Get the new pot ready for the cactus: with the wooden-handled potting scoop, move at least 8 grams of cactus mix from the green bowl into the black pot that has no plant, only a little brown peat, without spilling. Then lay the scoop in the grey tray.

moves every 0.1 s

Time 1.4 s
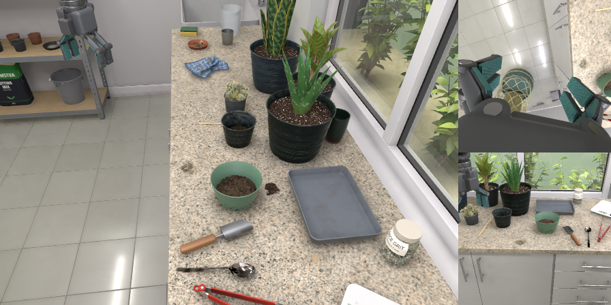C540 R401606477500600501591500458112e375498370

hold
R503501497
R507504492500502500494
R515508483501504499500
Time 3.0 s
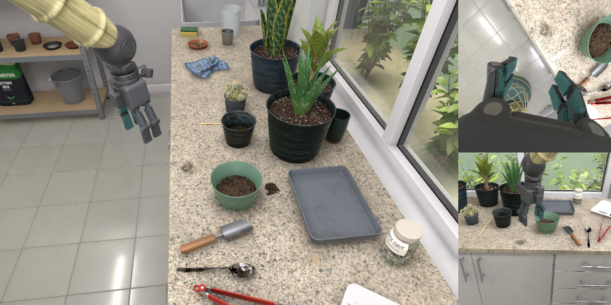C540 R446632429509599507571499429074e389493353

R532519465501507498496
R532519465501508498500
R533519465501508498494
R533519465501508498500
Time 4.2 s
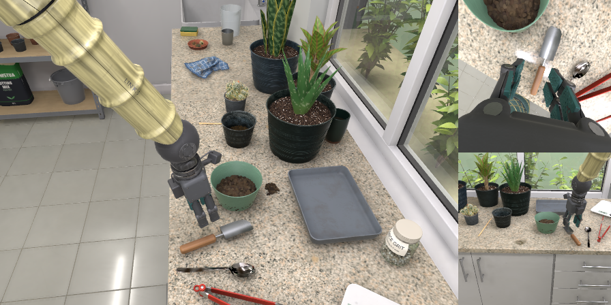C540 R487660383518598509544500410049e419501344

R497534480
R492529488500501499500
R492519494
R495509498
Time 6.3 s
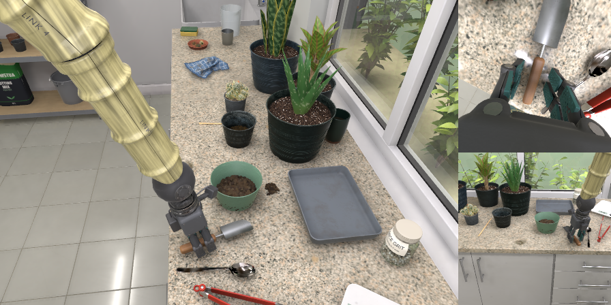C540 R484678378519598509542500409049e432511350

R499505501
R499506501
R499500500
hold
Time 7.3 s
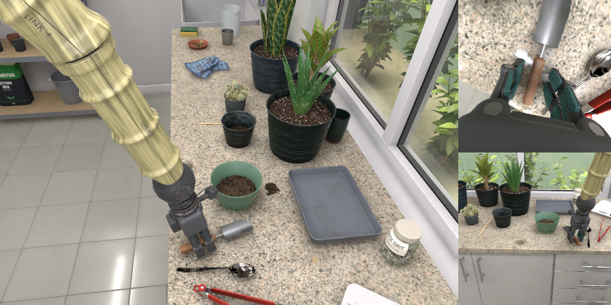C540 R484679378519598509542500409049e432511351

R499497500500500500460
R499499500500500500460
R500500501500500500467
R500500501
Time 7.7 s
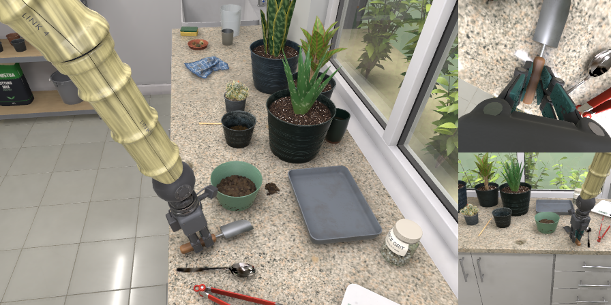C540 R484678378519598509542500409019e432511350

hold
R500499500
R500496500
R501492500
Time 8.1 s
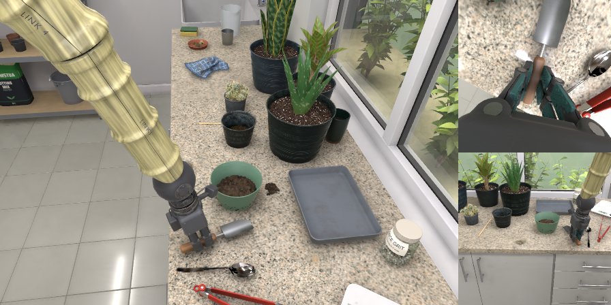C540 R484677378518598509542500409019e431511350

R503485500
R505481499
R506480499
R506482500
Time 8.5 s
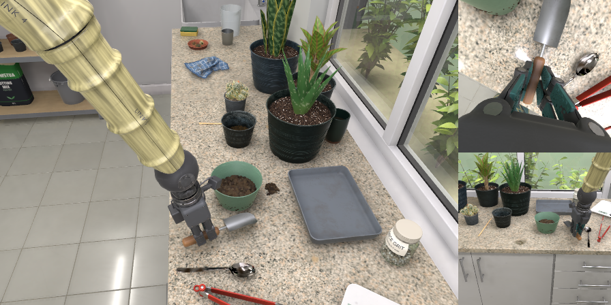C540 R487669377519598509542500409019e428507346

R504489500
hold
hold
hold
R499492501499500501500
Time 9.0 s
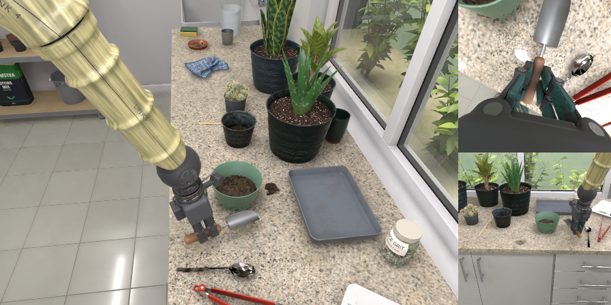C540 R487668377519598509542500409019e426506344

R498482501498500502500
R497468503497499505500
R496456506495498509500
R496452509493497512500
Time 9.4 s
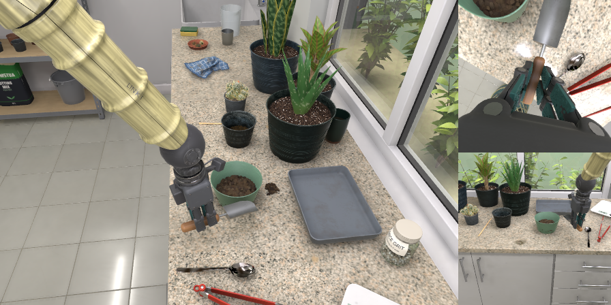C540 R486655379511599504543499410019e419500340

R494454513492496515500
R494460517491496516500
R494468518490496516500
R494475519490496516500
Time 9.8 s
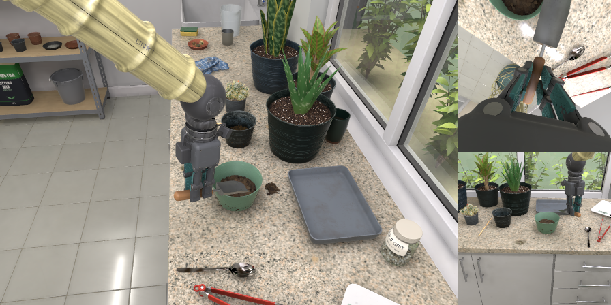C540 R484638385489599491549498413019e417499340

R495479521491496517500
R496483521491496517500
R497486522491496516500
R499491523491497516500
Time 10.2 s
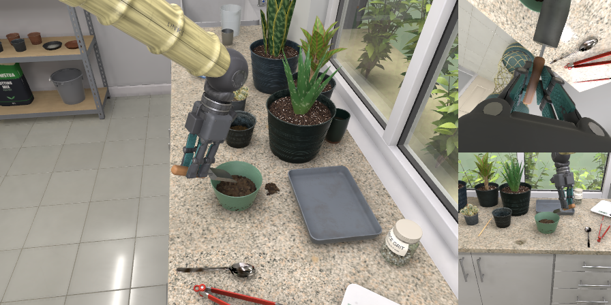C540 R482630394467591477555499416019e424505348

R501497523491497516500
R506511520491498515500
R510523515492499513500
R511529511493500510500
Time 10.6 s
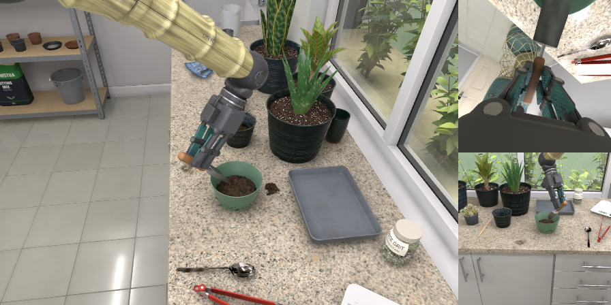C540 R484633402449578464557500418019e436519361

R511527509495500507500
R508522506498500504500
R505518505499500501500
R504515504
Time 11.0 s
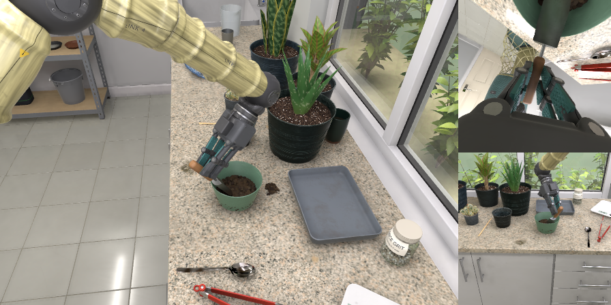C540 R489644405444573460558500418019e444530369

R504514504500500500500
R504512503502500499500
R504511502503500496500
R502509501505500493500
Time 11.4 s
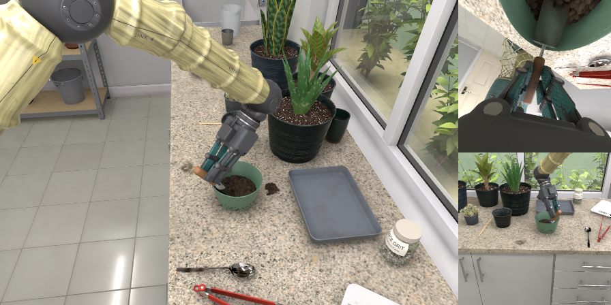C540 R491649407445574462558500418019e446533370

R500507501506500491500
R500506501506500490500
R501506501506500491500
R502507502506500492500
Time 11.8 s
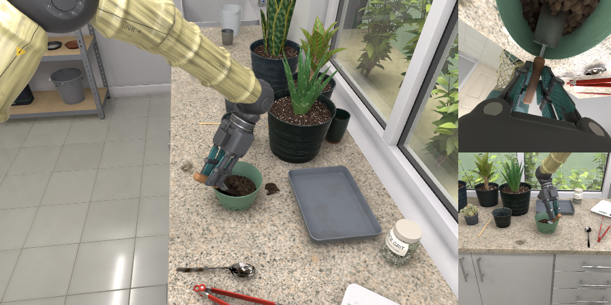C540 R491653407456584468558500418019e443529368

R503505503506500493500
R503504503505500493500
R503505502504500494500
R504505503504500494500
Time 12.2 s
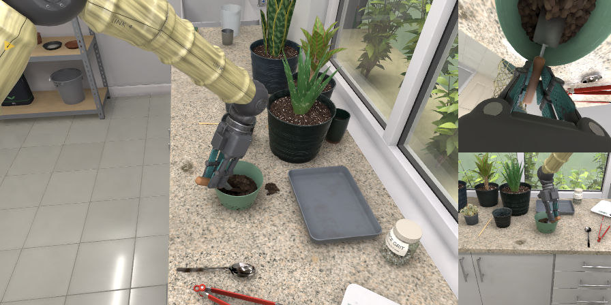C540 R493655408464590475558500418019e441526366

R504505503504500494500
R502504502504500494500
R501503501504500493500
R499501499505500492500
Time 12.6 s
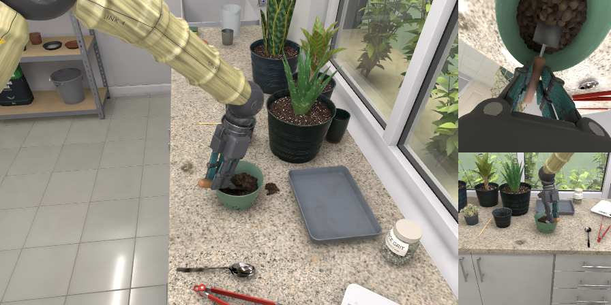C540 R494657409472594481557500418019e439523365

R496499498506500492500
R495498497506500492500e490486487
R495498497505500492500e490487488
R495498497505500493500e489487491
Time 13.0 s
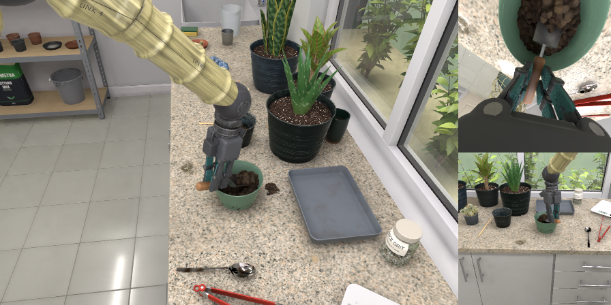C540 R493657408484598489557500418019e435517360

R494498496505500493500e487486492
R492498495505500493500
R491497494505500493500
R490498493505500492500
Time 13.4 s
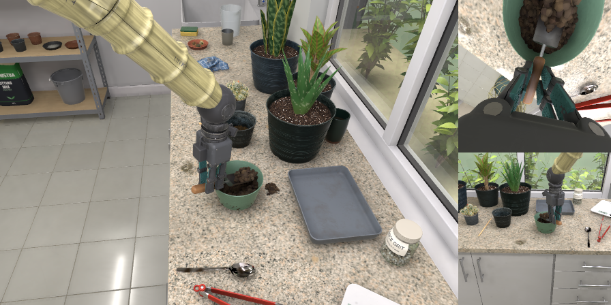C540 R490656406494600496557500418019e429511356

R489498493506500491500
R489499492507500490500
R489499492508500489500
R490500494508500488500
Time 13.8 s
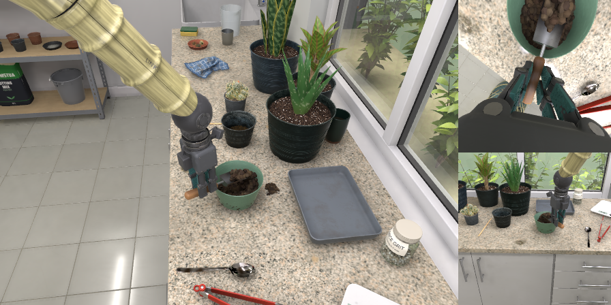C540 R485656403509599507557500418019e421505352

R492500496509500487500
R495500497509500486500
R498499498509500487500
R499499499506500491500
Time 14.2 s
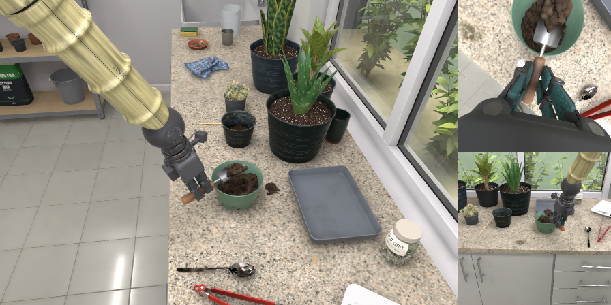C540 R483656402529594520557500418019e414501351

R500499500504500495500
R500499500502500497500
R499499500
R499499500500500500500
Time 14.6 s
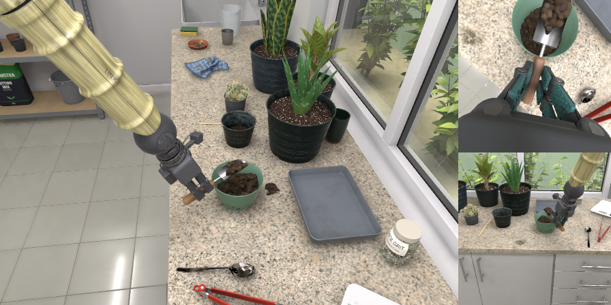C540 R483656402534591523557500418019e412501352

hold
R500500500
hold
hold
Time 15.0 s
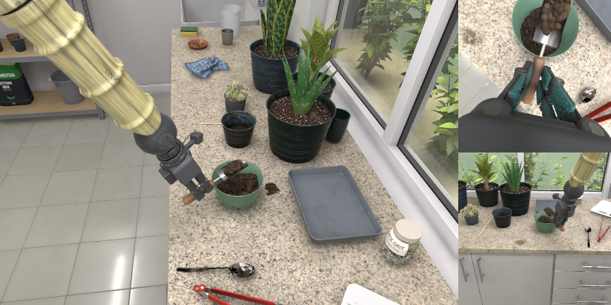C540 R483656402533591523557500418019e413501351

hold
hold
hold
hold
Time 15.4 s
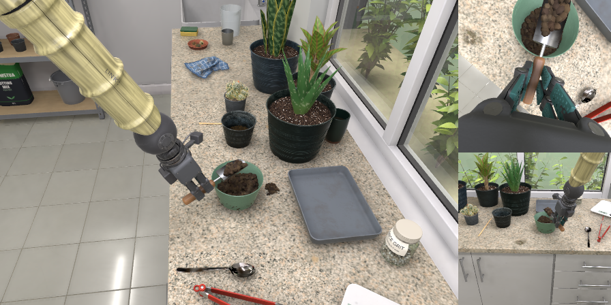C540 R483656402533591523557500418019e413501352

R500499503500499500500
R500499507
R501499513500498500500
R502499520500496500500
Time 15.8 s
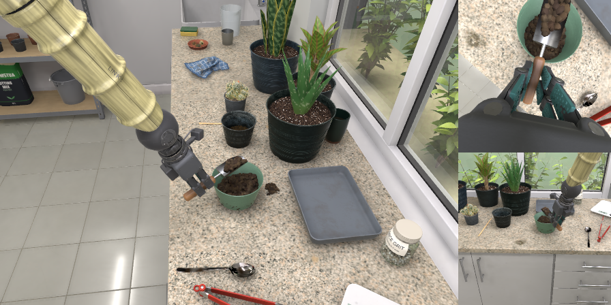C540 R483656406533591524560500420019e413501353

R502499527499495501500
R503499532499494501500
R504498536499494501500
R504498537500493501500
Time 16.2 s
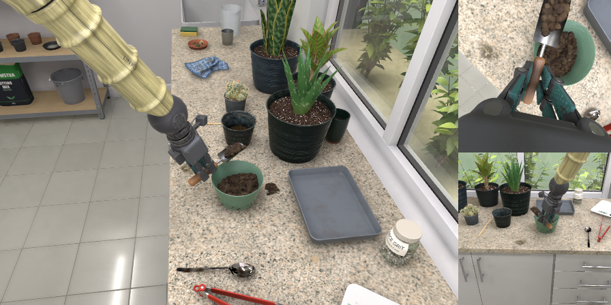C540 R485655420529593525566499425019e416504358

R504498537500493501500
R504498536500493501500
R504497538500493500500
R505497538499493500500
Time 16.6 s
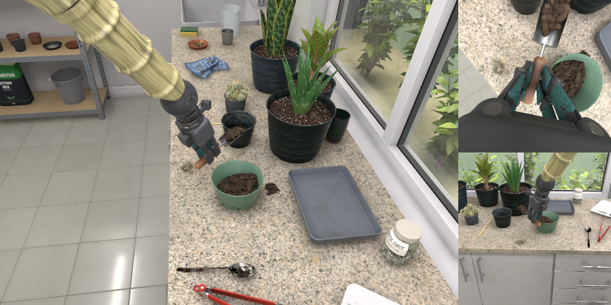C540 R487655437525593527574499433019e420509363

R505498538499493501500
R505499538500494501500
R505498537499494501500
R504496535497493502500
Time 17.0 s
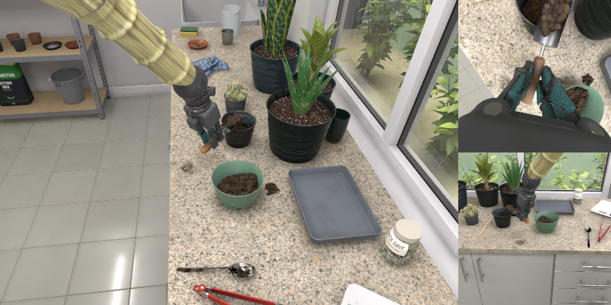C540 R490654453520594526580499440019e424515369

R503491525493495505500
R502488512488498507500
R501486504485499508500
R501486503484500508500
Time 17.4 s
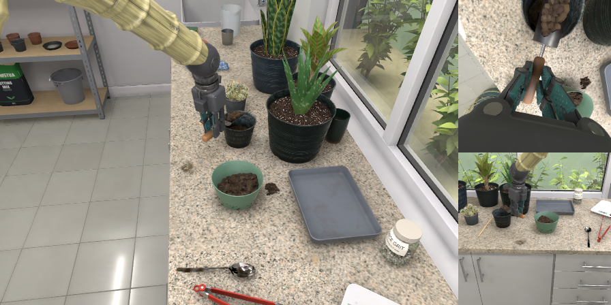C540 R491649458509599509583497444019e426520375

R502486504484500507500
R503487504484499507500
R504487505483498507500
R505487506483498507500
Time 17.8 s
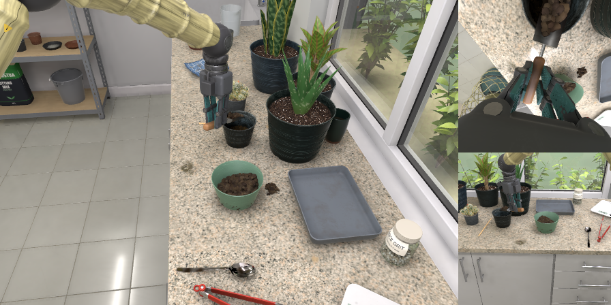C540 R492643460498599484584493446019e427528385

R504488507483498507500
R504489508483498507500
R505489509483498506500
R506491511484498506500
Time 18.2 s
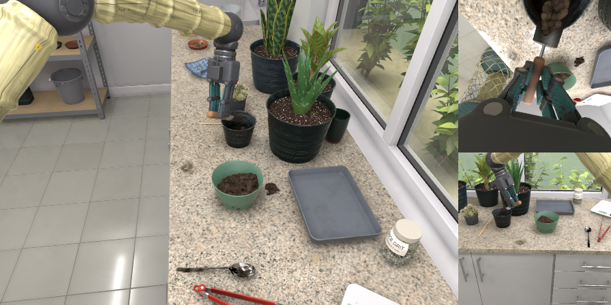C540 R495638464489591460586489451019e429542398

R505492511484497506500
R505494510485497505500
R503496508489498504500
R501498505493499503500
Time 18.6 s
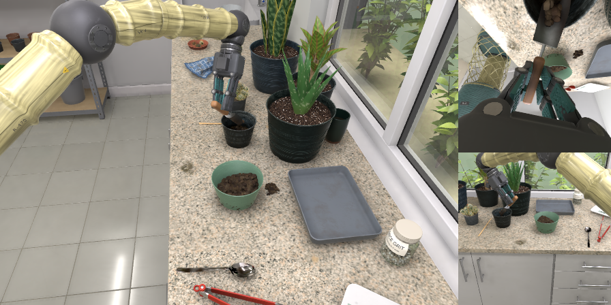C540 R496635468484581443589487456019e432560408

R501498502
R500499500499500500500
hold
hold
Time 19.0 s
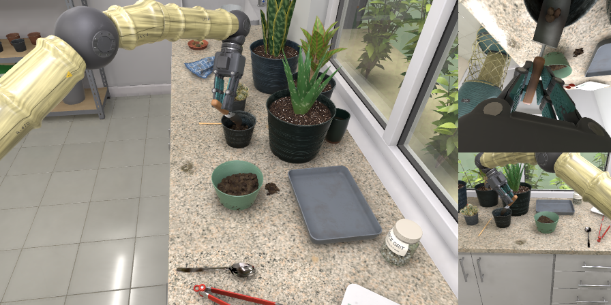C540 R497635468484580442589486457019e432563410

hold
hold
hold
hold
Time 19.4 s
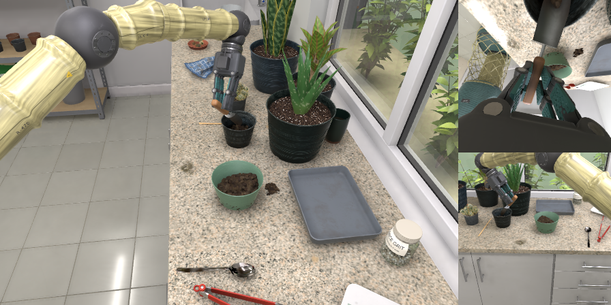C540 R497635468484580442589486457019e432563410

hold
hold
hold
hold
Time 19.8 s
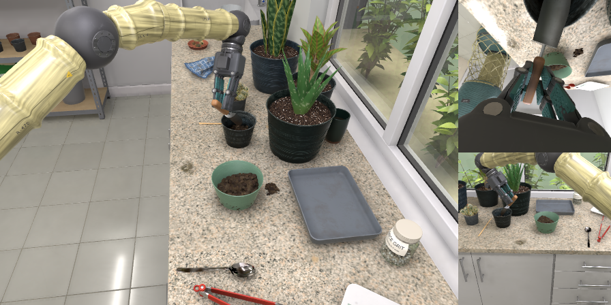C540 R497635468484580442589486457019e432563410

hold
hold
hold
hold
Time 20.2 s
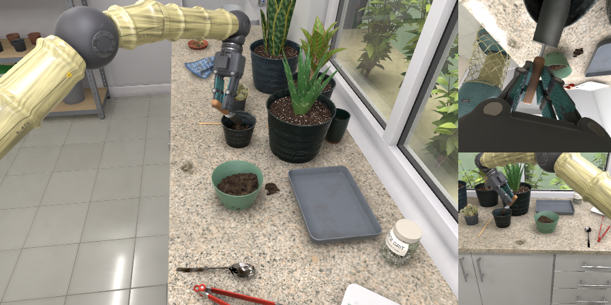C540 R497635468484580442589486457019e432563410

R497494496501500499500
R494487490503500499500
R492479477506500498500e483451481
R493479465510500497500e480437470
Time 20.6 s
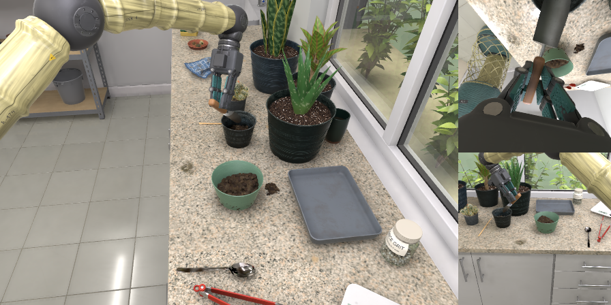C540 R495630461486583447589487456019e429551405

R502492457513498496500
R512508452514496497500
R520518452514496498500
R523520455514496497500
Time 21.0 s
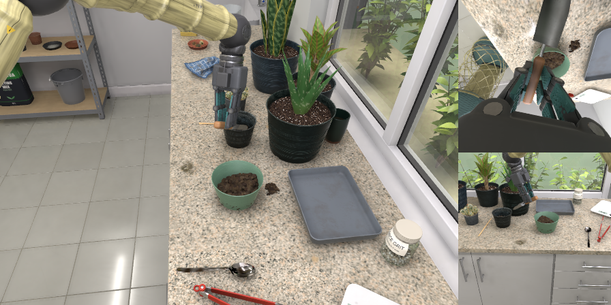C540 R501634441492593465591492458019e428529386

R525519458513496497500
R529518461512496497500
R535518464512497497500
R539519467512497497500
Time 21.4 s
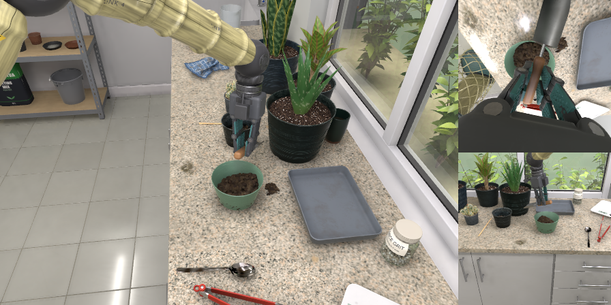C540 R514643424497598483592496462019e438523367

R542518470511497497500
R543516473510497498500
R545515475510497498500
R547516476509497497500
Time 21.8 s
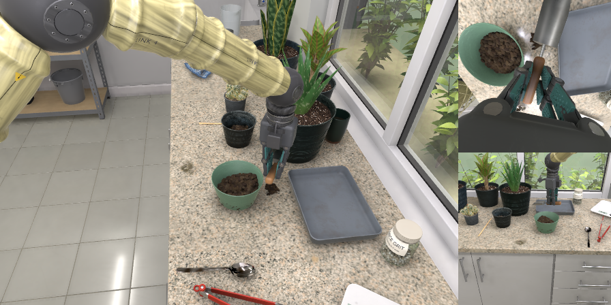C540 R534650412501600498594499466019e452528351

R548516477509497497500
R547516479509497497500
R545517481509498498500
R543519483509498498500
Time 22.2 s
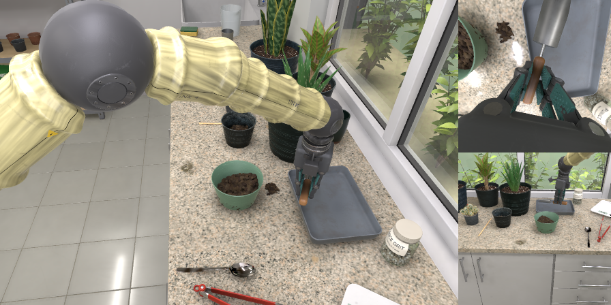C540 R554658403503599511595500470019e465539337

R536522487507498498500
R526524492506499498500
R515523497504500498500
R507521500502500498500
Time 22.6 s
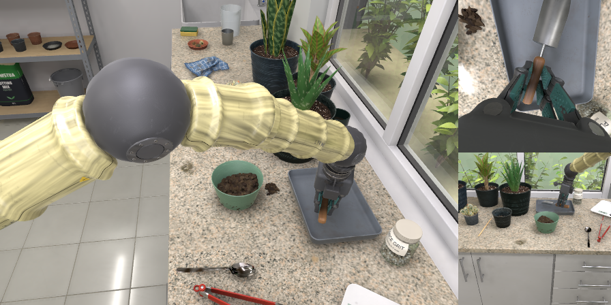C540 R565669399505598519596501471019e474551331

R502517502
R499514502501500499500
R496509502
R495507501
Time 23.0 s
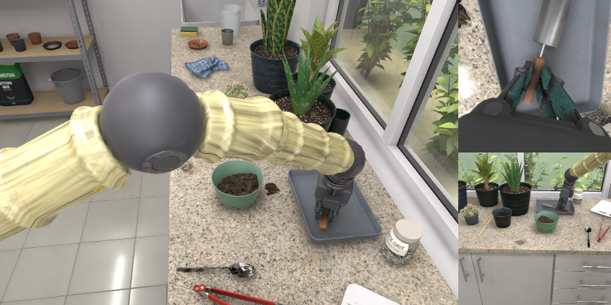C540 R566676399506598520596500471019e475554331

R496504502
R497503502
R498501501
hold
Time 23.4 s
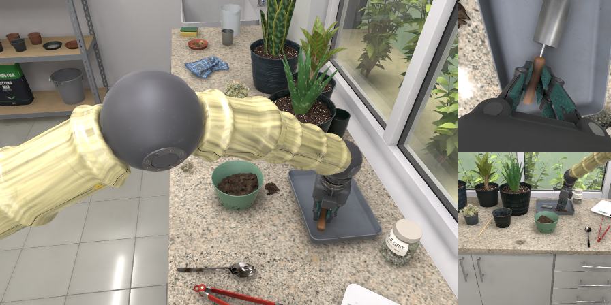C540 R566677400506598520596500471019e475554332

hold
hold
hold
R501502499
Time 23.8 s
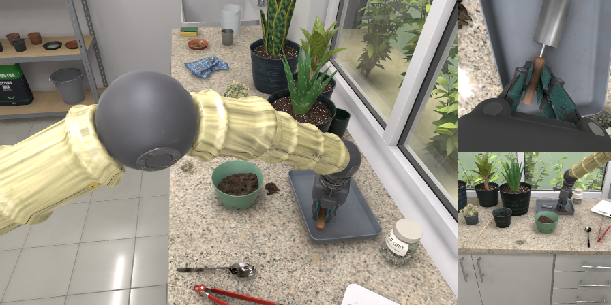C540 R565677400506598520596500471019e476556332

R502503499
R503504498
hold
hold
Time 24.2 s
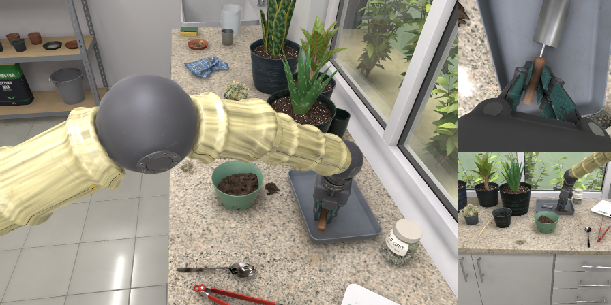C540 R566677400506598520596500471019e477557332

hold
R500500500
hold
hold
hold
